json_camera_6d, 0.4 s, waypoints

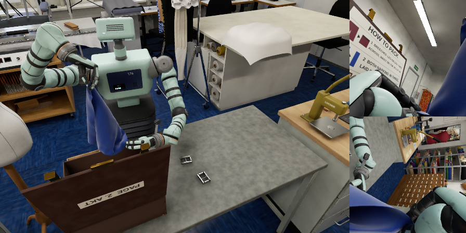R -284 -100 756, 14 99 3, 98 -14 16, 0, tips 8 36 104, 17 35 103, 3 41 107. L -192 112 910, -99 10 -3, -4 -15 99, 0, tips 12 -33 105, 18 -39 104, 3 -38 105. Base. Camera 935, -2 -80 -61
{"right": {"position": [-0.284, -0.100, 0.756], "rotation": [-0.162, -0.012, 0.987, 0.977, -0.140, 0.159], "gripper": 0.000, "thumb": [0.008, 0.036, 0.104], "index": [0.017, 0.035, 0.103], "middle": [0.003, 0.041, 0.107]}, "left": {"position": [-0.192, 0.112, 0.910], "rotation": [-0.093, -0.985, -0.148, -0.041, -0.145, 0.989], "gripper": 0.000, "thumb": [0.012, -0.033, 0.105], "index": [0.018, -0.039, 0.104], "middle": [0.003, -0.038, 0.105]}, "base": [0.000, 0.000, 0.000]}

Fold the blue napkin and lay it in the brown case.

{"right": {"position": [-0.284, -0.101, 0.756], "rotation": [-0.163, -0.012, 0.987, 0.977, -0.140, 0.160], "gripper": 0.000, "thumb": [0.019, 0.073, 0.081], "index": [0.013, 0.015, 0.089], "middle": [0.005, 0.025, 0.096]}, "left": {"position": [-0.182, 0.110, 0.915], "rotation": [-0.092, -0.985, -0.149, -0.040, -0.146, 0.989], "gripper": 0.000, "thumb": [0.018, -0.072, 0.081], "index": [0.014, -0.015, 0.089], "middle": [0.005, -0.025, 0.097]}, "base": [0.000, 0.000, 0.000]}
